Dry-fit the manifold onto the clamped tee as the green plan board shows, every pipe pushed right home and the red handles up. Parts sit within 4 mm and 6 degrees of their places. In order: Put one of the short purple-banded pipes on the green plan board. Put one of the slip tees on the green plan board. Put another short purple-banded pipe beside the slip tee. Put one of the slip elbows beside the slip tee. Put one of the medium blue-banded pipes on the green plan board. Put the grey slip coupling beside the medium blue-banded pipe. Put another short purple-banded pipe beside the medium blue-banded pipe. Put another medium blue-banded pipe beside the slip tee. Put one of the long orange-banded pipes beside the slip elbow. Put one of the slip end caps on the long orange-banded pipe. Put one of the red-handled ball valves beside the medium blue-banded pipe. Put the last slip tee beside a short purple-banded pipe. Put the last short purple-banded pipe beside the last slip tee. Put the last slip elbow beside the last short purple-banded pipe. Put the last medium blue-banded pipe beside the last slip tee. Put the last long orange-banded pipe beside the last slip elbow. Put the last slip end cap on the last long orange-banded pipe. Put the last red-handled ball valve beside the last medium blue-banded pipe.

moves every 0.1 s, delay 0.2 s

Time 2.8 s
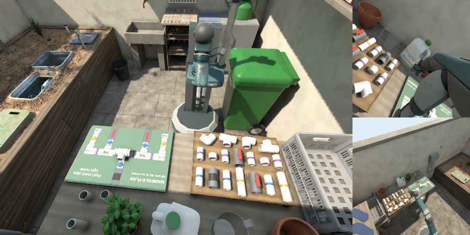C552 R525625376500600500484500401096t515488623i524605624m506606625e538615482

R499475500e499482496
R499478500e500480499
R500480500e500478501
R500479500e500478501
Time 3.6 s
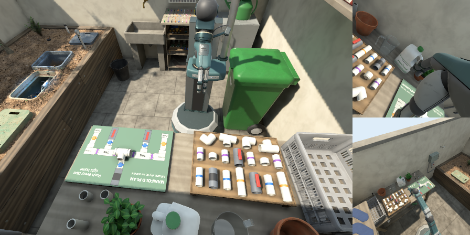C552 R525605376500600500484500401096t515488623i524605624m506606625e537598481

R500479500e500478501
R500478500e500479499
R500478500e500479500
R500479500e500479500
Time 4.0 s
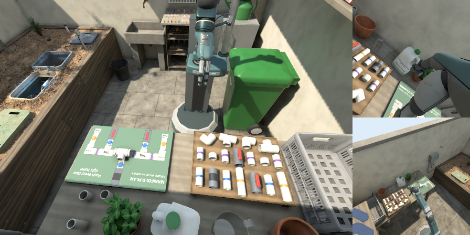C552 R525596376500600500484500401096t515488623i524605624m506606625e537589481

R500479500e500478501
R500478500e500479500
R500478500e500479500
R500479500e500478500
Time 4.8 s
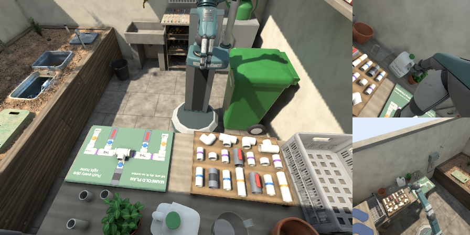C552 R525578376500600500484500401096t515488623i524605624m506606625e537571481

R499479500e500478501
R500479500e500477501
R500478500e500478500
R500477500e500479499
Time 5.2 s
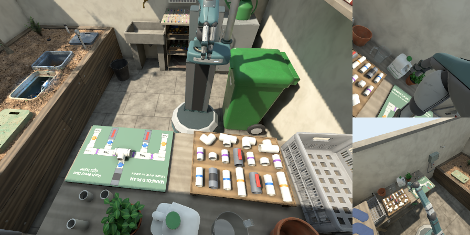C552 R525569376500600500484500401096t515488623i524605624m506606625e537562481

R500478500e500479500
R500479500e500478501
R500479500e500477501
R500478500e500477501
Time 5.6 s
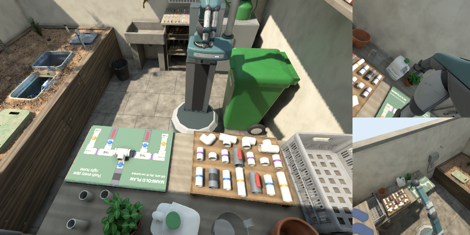C552 R525560376500600500484500401096t515488623i524605624m506606625e537553481

R500477500e500478500
R500478500e500478500
R500479500e500478501
R500478500e500478501
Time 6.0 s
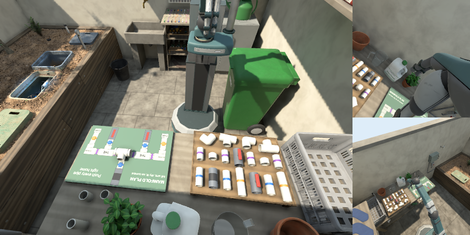C552 R525551376500600500484500401096t515488623i524605624m506606625e537543481

R500478500e500478501
R500479500e500477502
R500482500e501475505
R500486500e501478505
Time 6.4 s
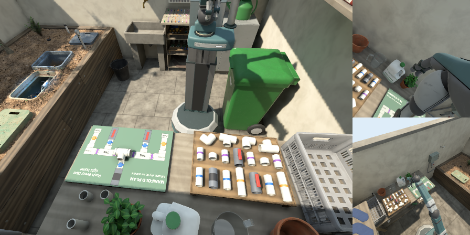C552 R525542376500600500484500401096t515488623i524605624m506606625e537534481

R499489501e500485503
R499492501e500492501
R500496500e500497500
hold
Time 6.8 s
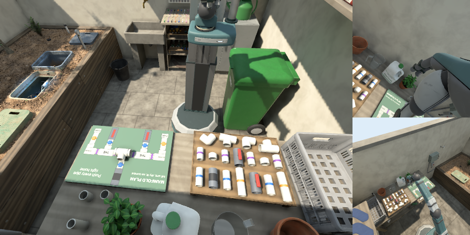C552 R525535376500600500484500401096t515488623i524605624m506606625e538525483

hold
hold
B501500499
B504500493
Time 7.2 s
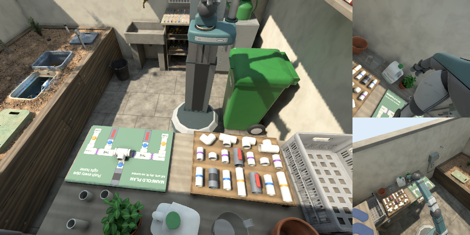C552 R525535376500600500484500401096t515488623i524605624m506606625e538524483

B510500482
B518500470
R497501498 B525499458
B530499448
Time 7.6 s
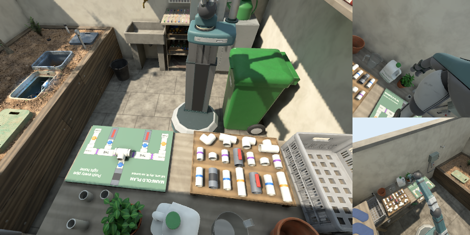C552 R519534375500600500481500402096t515488623i524605624m506606625e536524481

R498500499 B535498440
B539498434
R499500500 B543497427
R498501499 B546497422
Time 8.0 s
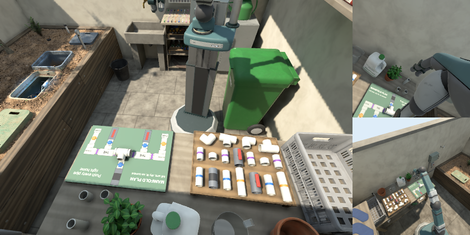C552 R489534368500600500466500406096t515488623i524605624m506606625e524524472

B548496419
B548496419
B548496420
B547496423
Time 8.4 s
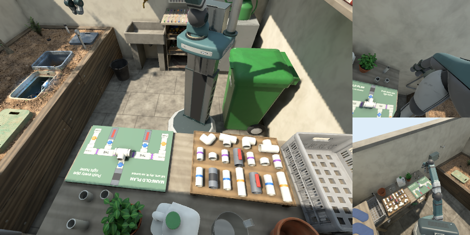C552 R445535367500600500445500417096t515488623i524605624m506606625e503524461

B545497426
B541497432
B537497438
B532498446
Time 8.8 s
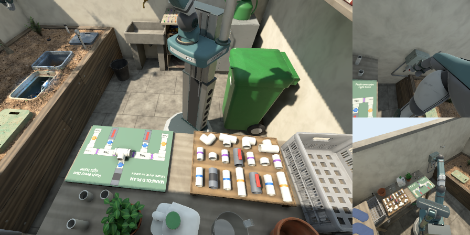C552 R402535376500600500428500431096t515488623i524605624m506606625e480524454

R501499501 B526498458
B520499467
R502499500 B514499477
B507499489
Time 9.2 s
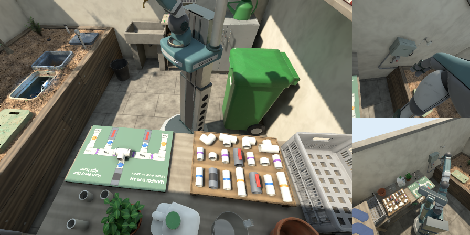C552 R375535388500600500418500443096t515488623i524605624m506606625e462525453

R502499500 B507499500
B518499511
B534500523
R494503496 B548501535
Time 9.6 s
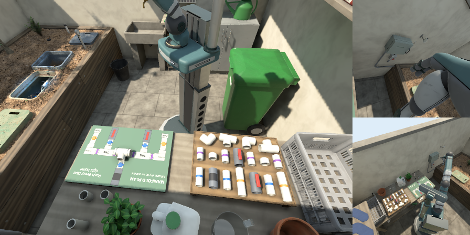C552 R371534389500600499417500444096t515488623i524605624m506606625e457525452

B555502540
B555502539
B546501534
R503498503 B534501526
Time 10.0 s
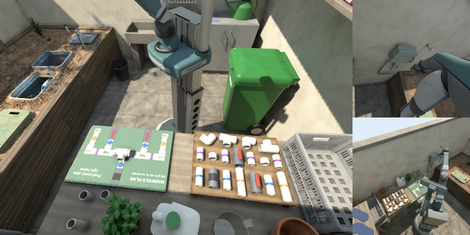C552 R363535364500600500422500437096t515488623i524605624m506606625e446525438

B518501516
R502498503
hold
hold
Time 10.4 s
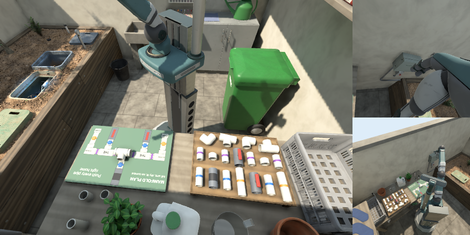C552 R361535348501600500426500432096t515488623i524605624m506606625e437525425

hold
hold
hold
hold
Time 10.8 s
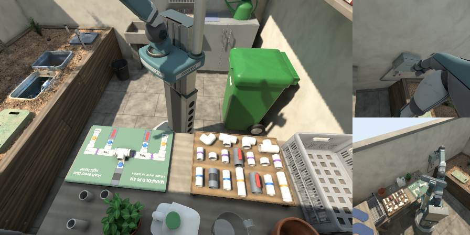C552 R361534349500600500426500433096t515488623i524605624m506606625e437525425

hold
hold
hold
R509506500500500499500t500508501i500489501m500492500
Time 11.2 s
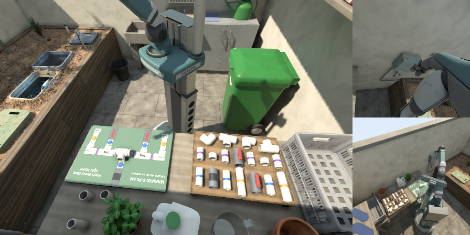C552 R361534350500600500426500433096t515488623i524605624m506606625e437525425

R519513500499501498500t500511501i500485501m500488500
R532522500498502496500t500513501i500486501m500488500
R541529499498503494500t500512500i500489500m500488500
R548535498498503493500t500512500i500489500m500488500
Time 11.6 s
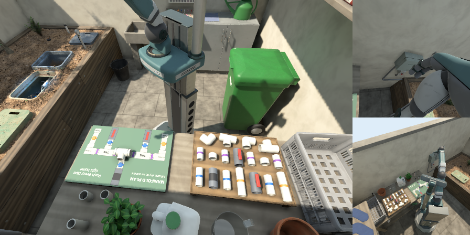C552 R366538350502600499425501433084t515497624i524593626m506597625e441521428

R552538497497504492500t500512500i500490500m500488500
R555540498498505491500t500512500i500489500m500488500
R555540498498505490500t500511500i500495500m500488500
R555540497499505489500t500509500i500495500m500495500
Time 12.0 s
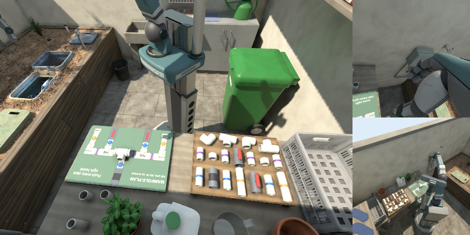C552 R386553349513599494423506437056t515511624i524581626m506583625e456513438

R554540497499506489500t500502500i500496500m500495500
R554540497500507489500t500503500
R555540498500507489500t500504499i500496499m500496499
R555540497501507489500t500502500i500499500m500499500
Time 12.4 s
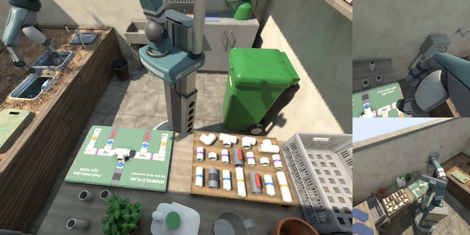C552 R409570348526596491419517443040t515519624i524574626m506574625e465511446

R555540497501508489500
R556540496502508488500
R556540497503508489500
R556540497503509489500
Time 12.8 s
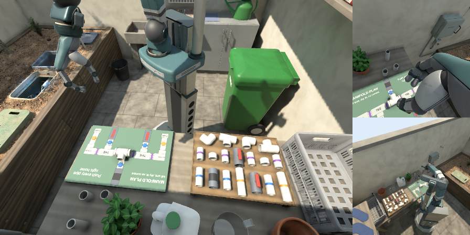C552 R432586348540591488417530453036t515521624i524572626m506573625e469510449

R556540497503509490500
R556540497504509490500
R556540497505510491500
R556540497506510492500
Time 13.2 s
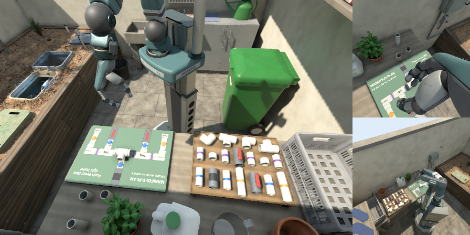C552 R455603347552584486418545465036t515521624i524572626m506573625e470510447

R557540497506510492500
R557540497506510493500
R556539497506510494500
R556539497506509495500
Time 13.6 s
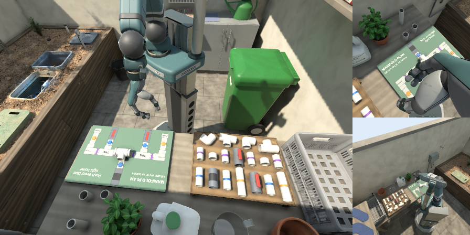C552 R478620346559579485420557481036t515521624i524572626m506573625e472512437

R557539498506509496500
R557539497506509497500
R557540498506509498500
R556539497505509499500
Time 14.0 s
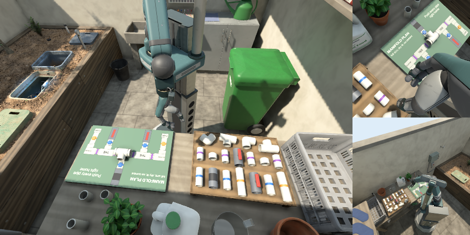C552 R501636345562577484422563497036t515521624i524572626m506573625e479517423

R556539497505508499500
R556539497504508500500
R556539497504507500500
R555538497504507501500
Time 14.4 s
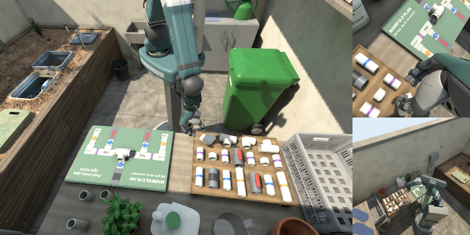C552 R524653344561577483423563512036t515521624i524572626m506573625e491527410

R553537497503506501500
R546532498502505501500
R538526498501504501500
R527519498
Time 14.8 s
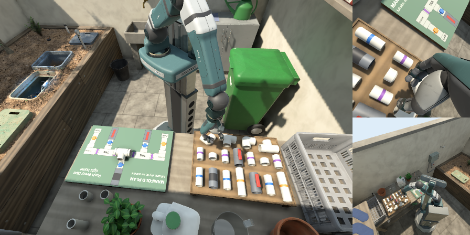C552 R547669344558579481424561523036t515521624i524572626m506573625e507541401

R518513498500501500500
R509506499
hold
hold
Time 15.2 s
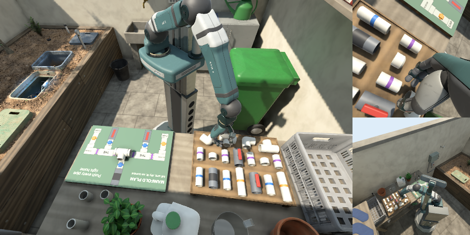C552 R557676343557580480424560526036t515521624i524572626m506573625e515551398

hold
hold
R499514495
R498527491
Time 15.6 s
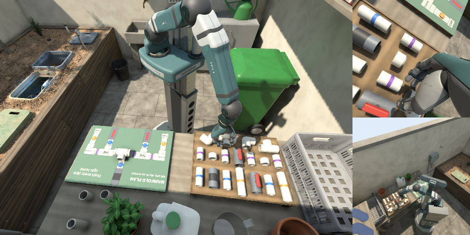C552 R557676343557580480425560526036t515521624i524572626m506573625e516552398

R498532491
R499527494
R500521498
R501515500
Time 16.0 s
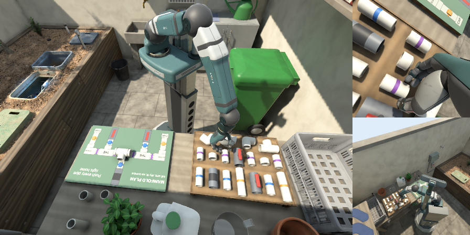C552 R557687340557580481424560526036t515521624i524572626m506573625e517559394

R503510500
R505506499
R506502499
R506501500
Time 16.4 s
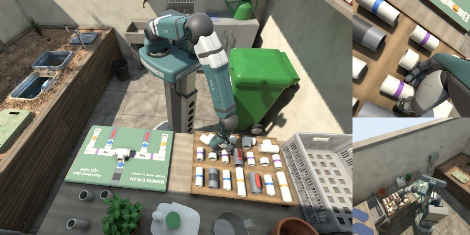C552 R558692339557580480425560526036t515521624i524572626m506573625e519565392

R504501500
R502502500
hold
hold
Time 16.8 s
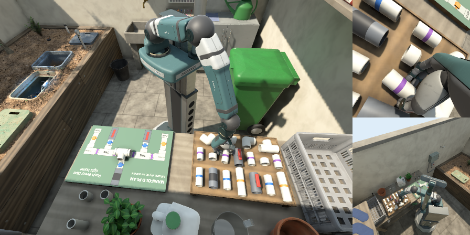C552 R560693339557580480425560526036t515521624i524572626m506573625e520566392

Rt500505500i500494500m500495500
hold
Rt500505500i500494500m500495500
Rt500499500i500499500
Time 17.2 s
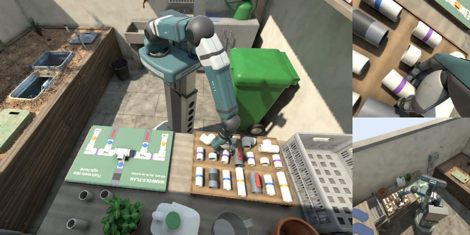C552 R560693339557580480424560526032t515523624i524570626m506570625e520567392

Rt501508499i499495499m500497499
Rt501516496i499492498m500494498
Rt502522494i498489497m500492497
hold
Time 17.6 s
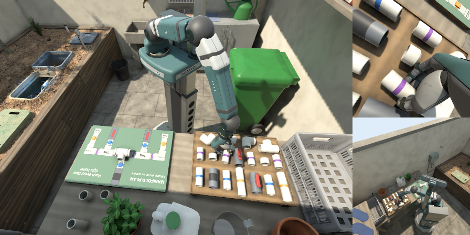C552 R560693339557580480425560526029t515524625i524568626m506568625e520567392

Rt502521494i498488496m500490496
R500499500
R500498500i499488497
R500497500
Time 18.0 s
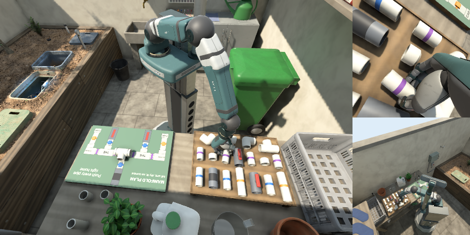C552 R560693339557580480425560526027t515525624i523567626m507567625e520567392

hold
hold
hold
R499489500
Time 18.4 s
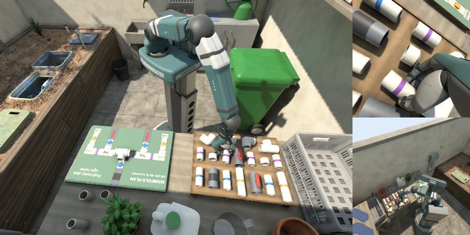C552 R560693339557580480425560526027t515525624i524567626m507567625e520566393

R496478500
R484469501500497500500
R469467502500494500500
R453473501500490500500
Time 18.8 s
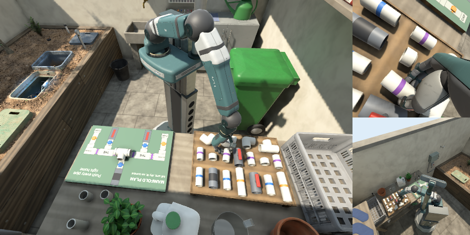C552 R559687339557580480424560526027t515525624i524567626m507567625e519563393

R441482501500486500500
R435491502501484500500
R434495502501482500500
R435498502500481500500
